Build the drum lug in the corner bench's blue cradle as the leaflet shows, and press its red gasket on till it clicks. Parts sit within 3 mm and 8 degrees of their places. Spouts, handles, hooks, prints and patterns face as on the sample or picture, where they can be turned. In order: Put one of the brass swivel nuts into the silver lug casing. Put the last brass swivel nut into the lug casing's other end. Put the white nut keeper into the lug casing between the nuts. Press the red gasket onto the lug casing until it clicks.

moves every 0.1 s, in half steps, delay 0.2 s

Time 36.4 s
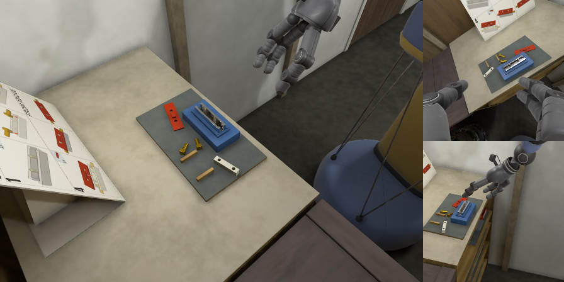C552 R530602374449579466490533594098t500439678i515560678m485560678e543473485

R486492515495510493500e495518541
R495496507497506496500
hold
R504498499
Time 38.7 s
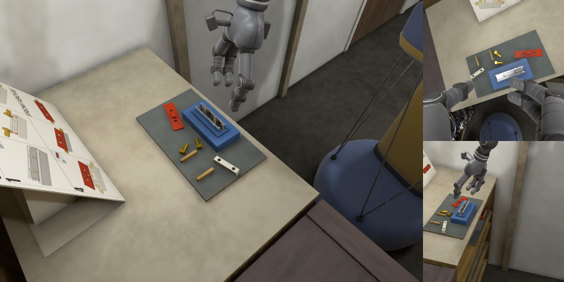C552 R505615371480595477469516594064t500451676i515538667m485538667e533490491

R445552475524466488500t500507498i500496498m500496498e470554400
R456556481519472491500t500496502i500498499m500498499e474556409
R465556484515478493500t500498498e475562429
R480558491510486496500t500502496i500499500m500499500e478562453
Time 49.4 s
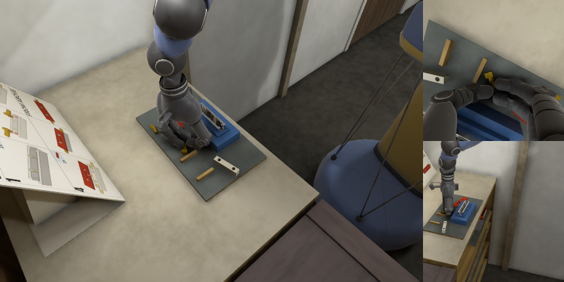C552 R481654365507600496412509547000t500488658i515511660m485510659e520518458

hold
R504486497
R504474497t500502499
R504450499500504500500i500497499
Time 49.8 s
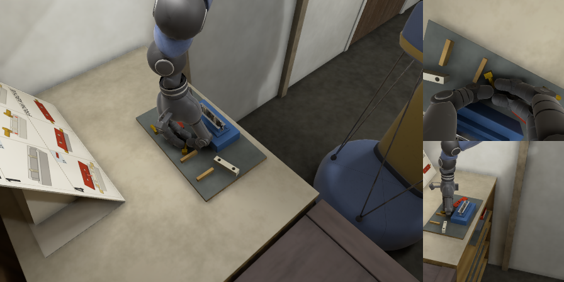C552 R481654365507600496412509547000t500488658i515511660m485508659e520518458

R506436501500514498500
R514438500500534498500
R524456500502556498500
R528474499502570498500
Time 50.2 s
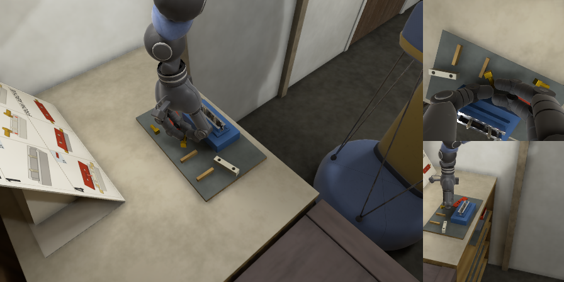C552 R482644365508600495416509553000t500488658i515510660m485508659e521514460

R530484499501574496500
R530488499499576496500
R530490499499578496500
R530492499502578498500e494522521
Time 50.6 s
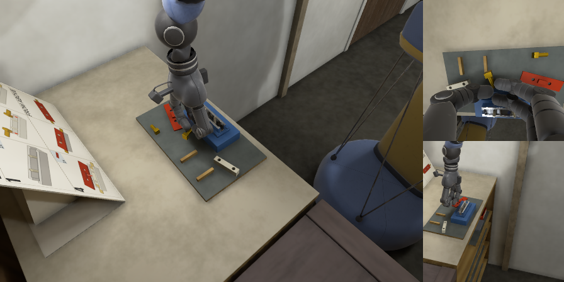C552 R487639365506600492453510588000t500488658i515510660m485508659e520515468

R530490499502578498500e496516513
R532490496501576496500
R532490498501576496500
R530490499501578496500
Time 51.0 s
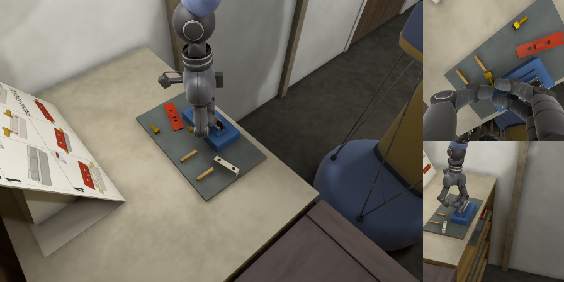C552 R493638364503599490508510599000t500488658i515510660m485508659e519519474

R532490498502578498500
R530490499500578498500e497514505
R532490498502578498500e498506500
R530490497501574496500e505482491
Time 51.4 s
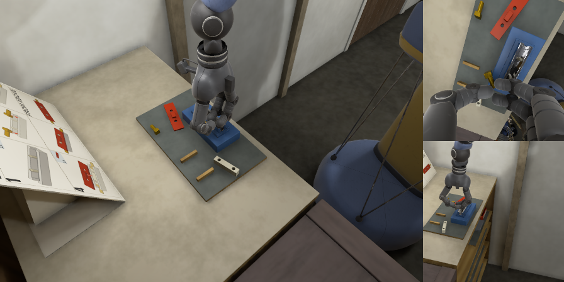C552 R498636364500600490554508584000t500488658i515510660m485508659e518523477

R528494497501570496500e504482487
R524500498502562498500e499502492
R520508499502550498500e495516493
R512518500500528498500e495518495
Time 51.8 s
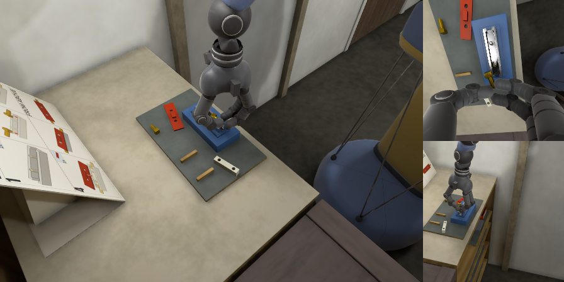C552 R505635364497600492592506538000t500488658i515510660m485508659e519520476

R506518499500510500500
R504512499
hold
R504498499
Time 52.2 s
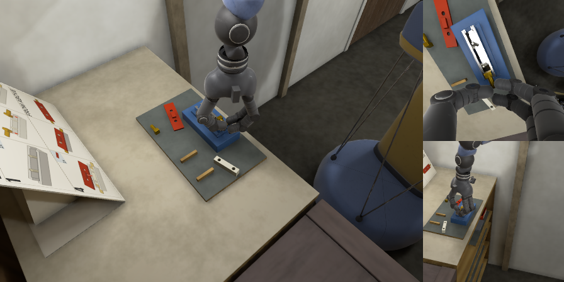C552 R506638364496600493598505520000t500488658i515510660m485508659e518523475

hold
hold
R500500498495498497500
R498502498493496495500
R498504498495496497500
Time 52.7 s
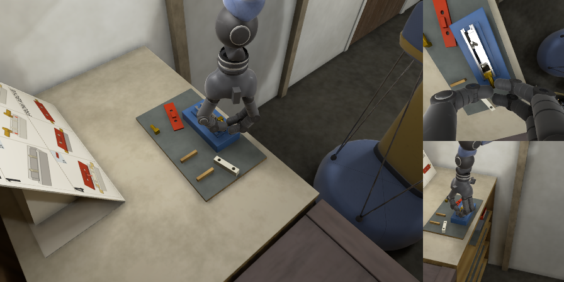C552 R507639364496600493598505521000t500488658i515510660m485508659e518523474

R500506498
R502508498
R502508500
R504508499
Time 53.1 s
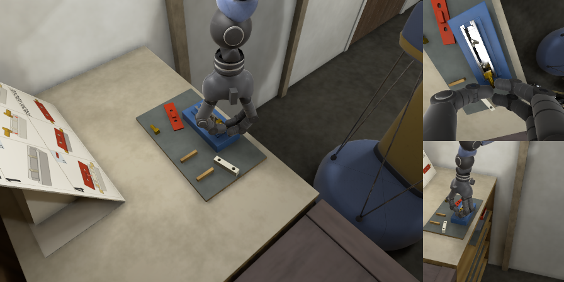C552 R506641364499599490597504523000t500488658i515510660m485508659e517525477

R504510499
R504510499
R502508500
R504504497
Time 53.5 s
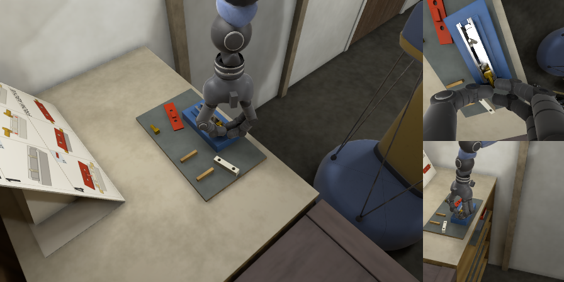C552 R506643364499599490597504523000t500488658i515510660m485508659e517527477

R505500495t500502499
Rt500501500i500499500
Rt500499500i500501500m500501500
Rt500498500i500502500m500502500
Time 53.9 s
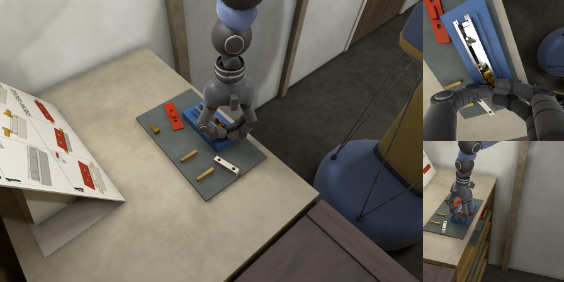C552 R507645364499599490597504523000t500488658i515510660m485508659e517528476

Rt500496500i500504500m500504500
Rt500495500i500505500m500505500
Rm500506501
hold
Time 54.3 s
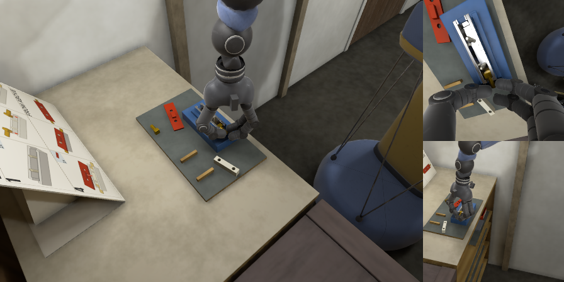C552 R507645364499599490597504523004t500485659i515513660m485511659e517528476

Rm500503501
hold
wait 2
R504486497
R504474497
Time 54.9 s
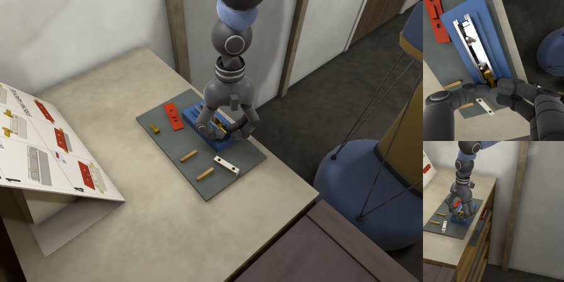C552 R507645363499599490597504523011t500482659i515516660m485516660e517528476

R496458499500494500500
R482452501500488500500t500499500i500501500m500502500
R455464512502476502500
R435486522504466501500i500501500e505482495
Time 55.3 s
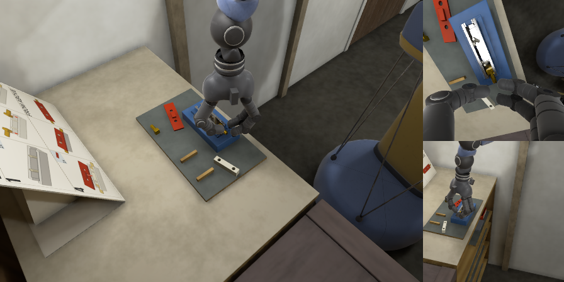C552 R506640363499599490597504524011t500482659i515516660m485516660e517526477

R419504526506460501500t500499500
R415510527507458503500
R414512529505458503500
R416512529505458503500
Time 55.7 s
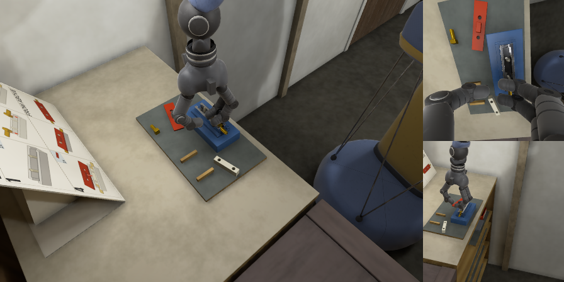C552 R491637368501600493587503549013t500481658i515517660m485518660e519521476

R416514529505458503500
R416514529505458505500
R418514529505458505500
R423514526505460505500e499502460
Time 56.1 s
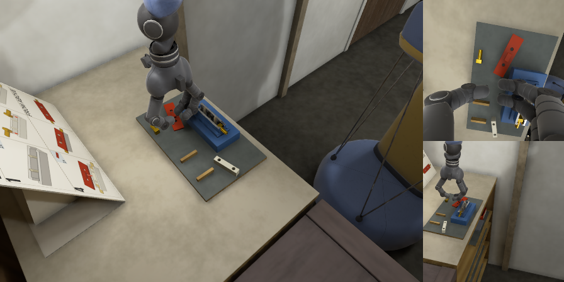C552 R475640373502600496571502571014t500481658i515517660m485518660e518521472

R437518521505468503500e499508460
R450522517503474504500e496516466
R473524509
R492520503500494502500
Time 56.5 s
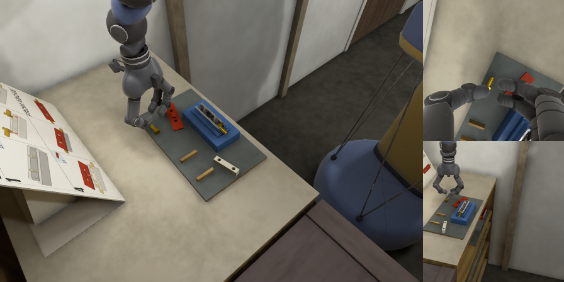C552 R458644379501600499548500587014t500481658i515517660m485518660e518521465

R504512499
hold
hold
R502498500
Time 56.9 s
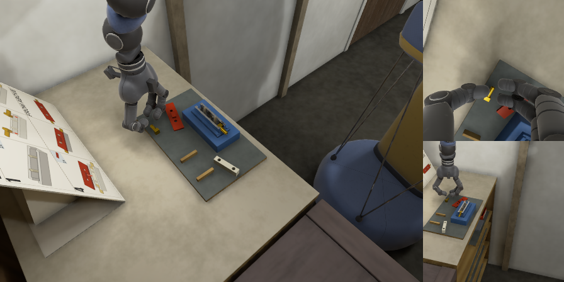C552 R454649380501600499542500591014t500481658i515517660m485518660e518524463

hold
hold
hold
R502496500
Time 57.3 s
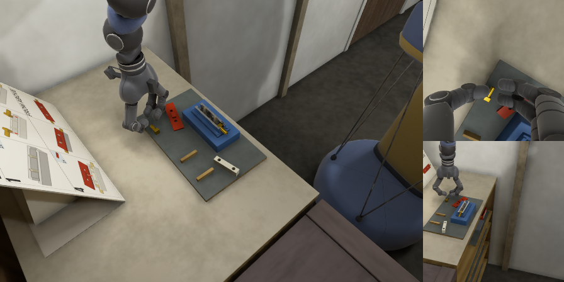C552 R454649380500600499542500591014t500481658i515517660m485518660e518524463

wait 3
R504502499500502502500
R504508499502504502500
R504514499
R504516497500502500500
R504514499
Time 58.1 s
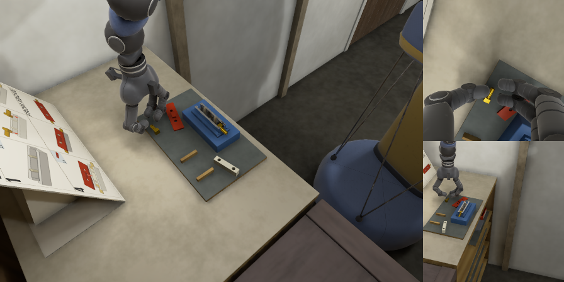C552 R454650380500600500543500590014t500481658i515517660m485518660e518525463

R504510499
hold
hold
Rt500504500i500495500m500496500
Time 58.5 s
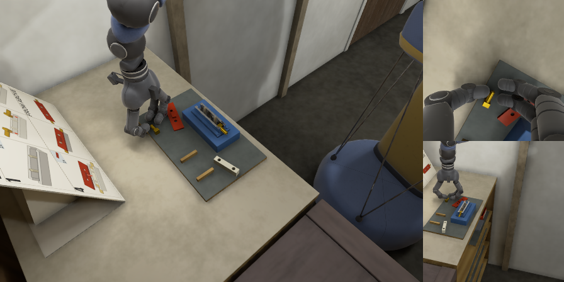C552 R454654380500600500544500590014t500481658i515517660m485518660e517527463

R502498500t500505500m500495500
Rt500505500i500495500
Rt500504500i500495500m500495500
Rt500503500i500495500m500495500
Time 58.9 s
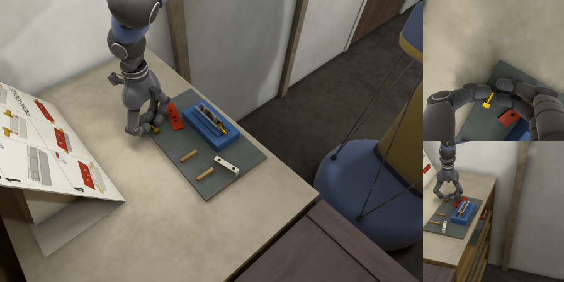C552 R454654380500600500544500590008t500484658i515514660m485515660e517527463

Rt500503500i500495500m500495500
Rt500501500m500499500
Rt500501499i500499499m500499499
Rt500502498i500499498m500498498
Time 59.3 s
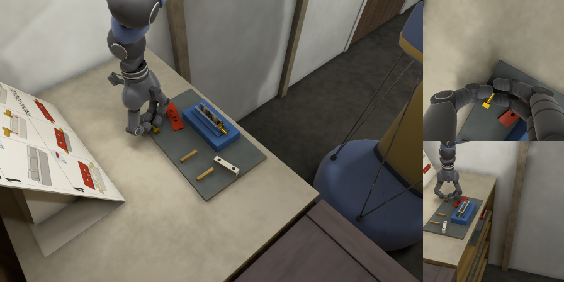C552 R454654380500600500544500590000t500488659i515508660m485510661e517527463

hold
Rt500503498i500499499m500497498
Ri500499500
hold
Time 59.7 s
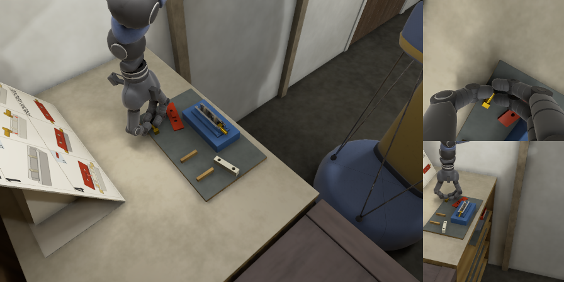C552 R454654380500600500544500590000t500488658i515506659m485511660e517527463

hold
R504494499
hold
hold
hold
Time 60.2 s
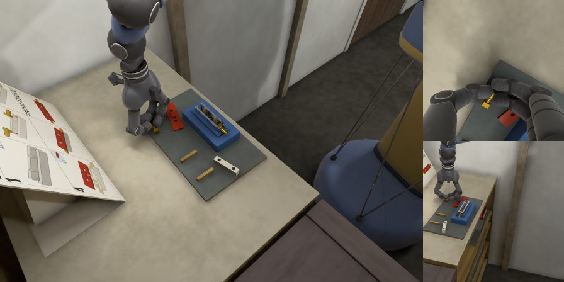C552 R454654380500600500544500590000t500488658i515505659m485511660e517527463

R504488499
R508478501
R526468508502498502500
R545462514502496502500
R565456523502494502500
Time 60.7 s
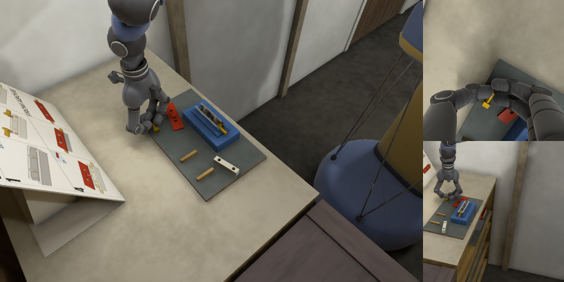C552 R455652380500600500544500590000t500488658i515505659m485511660e517526464

R578456527504492501500
R582458528504492501500e513460540
R579462525504492501500
R571468524504492501500
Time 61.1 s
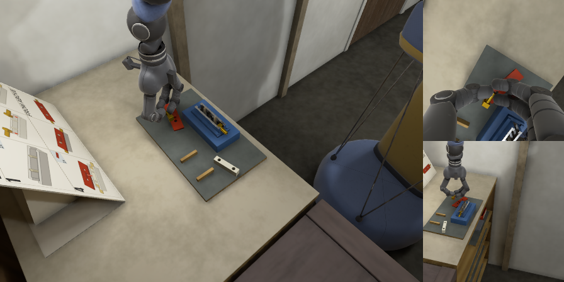C552 R465645384498600501541500591000t500488658i515505659m485511660e519518473

R563476522504494499500
R541492513504496499500
R519506505
R508508499
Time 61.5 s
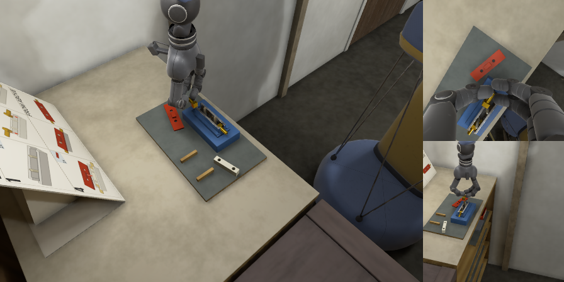C552 R482638390496600504535498594000t500488658i515505659m485511660e522511482

hold
R502496500500500498500
hold
hold
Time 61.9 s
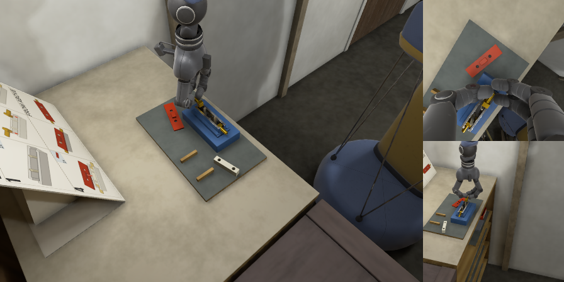C552 R484639391496600505535497594000t500488658i515505659m485511660e522511482

hold
R504500497505500503500
R506502497507498507500
R506504497
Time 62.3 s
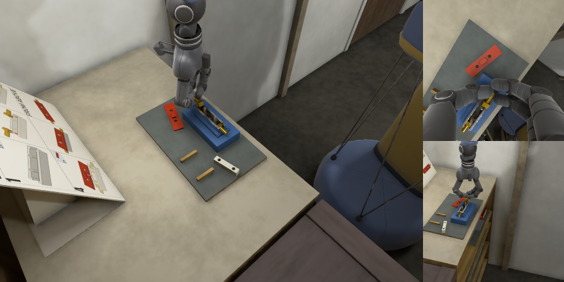C552 R484639391497600505535497594000t500488658i515505659m485511660e522511482

R504506501
R502510502
R502510502
R502508500
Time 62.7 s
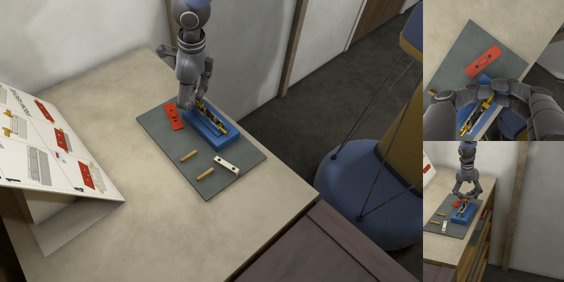C552 R484640391494599508534495594000t500488658i515505659m485511660e522511480

R502506500
R502508498
R502508500
R502504502
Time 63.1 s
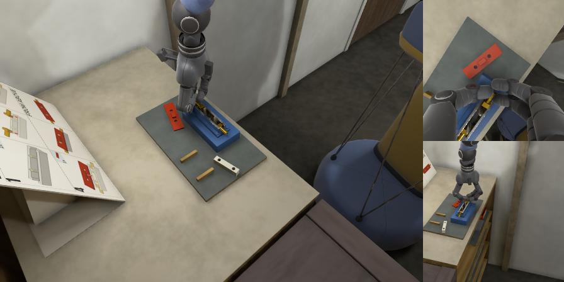C552 R484643391494599508534495594000t500488658i515505659m485511660e521513479

R501500504t500502499m500497499
R500498502t500501500m500499500
R500498500t500499500m500501500
Rt500498500i500502500m500502500
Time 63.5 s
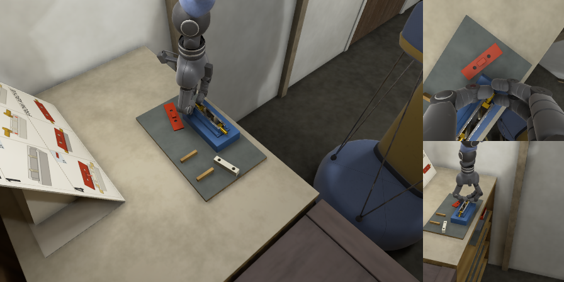C552 R484644392494599508534495594000t500488658i515505659m485511660e521514479

Rt500496500i500504500m500504500
Rt500496500i500506500m500505500
Rt500496500i500509501
hold
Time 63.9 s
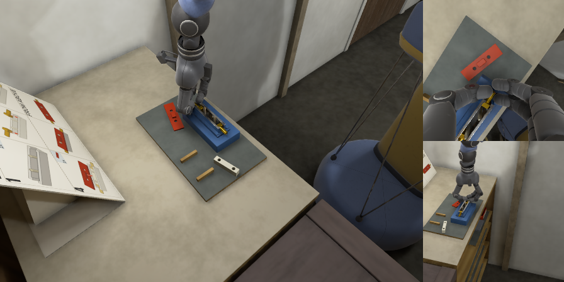C552 R483645392494599508534495594000t500487658i515506659m485512660e521514479

hold
hold
hold
hold
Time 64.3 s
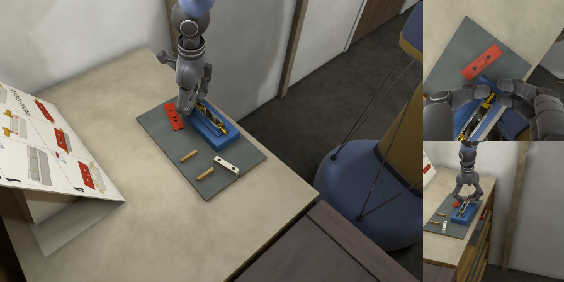C552 R483645392494599508534495594011t500482658i515516660m485516660e521514479

R502486502
R502470502
R501450496500502500500e508476501
R505440485500504500500t500496500i500504500m500504500e511470492
R521454456498508498500e505482473
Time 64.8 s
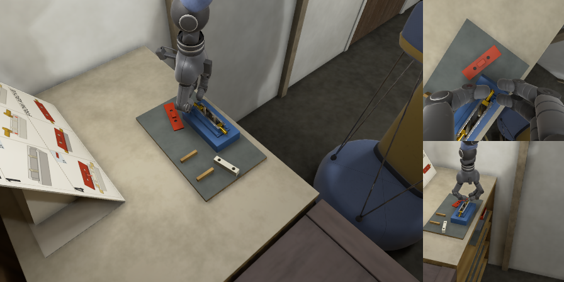C552 R483641392494600508534495594011t500482658i515516660m485516660e522512480

R538482428495514497500
R547504409495516497500
R548514402495516497500
R550518402495516497500
